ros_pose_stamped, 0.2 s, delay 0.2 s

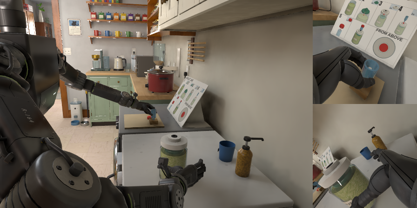R 524 -103 957, -2 98 -17, 100 2 0, 81, tips 13 -31 89, 18 110 89, 4 110 91, -11 111 87, -26 104 71. L 560 520 927, 60 -56 -57, -68 -73 0, 28, tips 13 -18 105, 20 -58 106, 5 -59 106, -8 -34 55, -18 -33 49. Base. Camera 315 -678 1324, 21 94 -26, 98 -21 2
right_pose: {position: {x: 0.5241, y: -0.1034, z: 0.9568}, orientation: {x: -0.537, y: -0.546, z: -0.450, w: 0.458}}
right_gripper: {position: 0.0806}
right_thumb: {thumb_x: 0.0132, thumb_y: -0.0313, thumb_z: 0.0889}
right_index: {index_x: 0.0179, index_y: 0.1099, index_z: 0.0895}
right_middle: {middle_x: 0.0037, middle_y: 0.1102, middle_z: 0.0909}
right_ring: {ring_x: -0.0105, ring_y: 0.1111, ring_z: 0.0874}
right_little: {little_x: -0.0256, little_y: 0.1041, little_z: 0.0712}
left_pose: {position: {x: 0.5595, y: 0.5203, z: 0.9265}, orientation: {x: 0.826, y: -0.324, z: 0.429, w: 0.171}}
left_gripper: {position: 0.0276}
left_thumb: {thumb_x: 0.0130, thumb_y: -0.0181, thumb_z: 0.1050}
left_index: {index_x: 0.0202, index_y: -0.0579, index_z: 0.1056}
left_middle: {middle_x: 0.0054, middle_y: -0.0586, middle_z: 0.1056}
left_ring: {ring_x: -0.0080, ring_y: -0.0339, ring_z: 0.0548}
left_little: {little_x: -0.0180, little_y: -0.0329, little_z: 0.0494}
base: {forward: 0.0000, left: 0.0000, turn_left: 0.000}

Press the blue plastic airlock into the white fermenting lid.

right_pose: {position: {x: 0.5242, y: -0.1034, z: 0.9567}, orientation: {x: -0.537, y: -0.546, z: -0.450, w: 0.458}}
right_gripper: {position: 0.0800}
right_thumb: {thumb_x: 0.0129, thumb_y: -0.0313, thumb_z: 0.0894}
right_index: {index_x: 0.0180, index_y: 0.1106, index_z: 0.0890}
right_middle: {middle_x: 0.0038, middle_y: 0.1103, middle_z: 0.0909}
right_ring: {ring_x: -0.0105, ring_y: 0.1112, ring_z: 0.0873}
right_little: {little_x: -0.0260, little_y: 0.1053, little_z: 0.0693}
left_pose: {position: {x: 0.5597, y: 0.5202, z: 0.9264}, orientation: {x: 0.826, y: -0.324, z: 0.429, w: 0.171}}
left_gripper: {position: 0.0113}
left_thumb: {thumb_x: 0.0132, thumb_y: -0.0323, thumb_z: 0.1015}
left_index: {index_x: 0.0189, index_y: -0.0496, index_z: 0.1033}
left_middle: {middle_x: 0.0054, middle_y: -0.0512, middle_z: 0.1025}
left_ring: {ring_x: -0.0080, ring_y: -0.0339, ring_z: 0.0516}
left_little: {little_x: -0.0169, little_y: -0.0329, little_z: 0.0466}
base: {forward: 0.0000, left: 0.0002, turn_left: 0.000}
